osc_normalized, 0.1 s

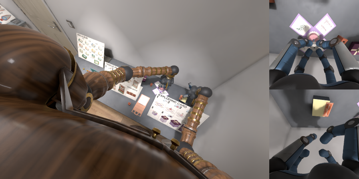R 726 -238 147, 46 0 -89, 60 74 31, 15, tips 0 0 179, 34 0 132, 0 34 132, -34 0 132. L 708 37 86, 4 7 -100, -86 52 0, 23, tips 0 22 178, 21 0 179, 0 -21 178, -22 0 179. Camera 93 32 1025, 39 23 -89, 51 -86 0

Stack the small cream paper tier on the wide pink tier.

[0.000, 0.000, 0.000, 0.000, 0.000, 0.000, 0.85, 0.000, 0.000, 0.000, 0.000, 0.000, 0.000, 0.000, 0.000, 0.000, 0.000, 0.000, 0.000, -0.002, 0.006, -0.030, 0.000, 0.000, 0.000, 0.92, 0.000, 0.000, 0.000, 0.000, 0.000, 0.000, 0.000, 0.000, 0.000, 0.000, 0.000, 0.000]
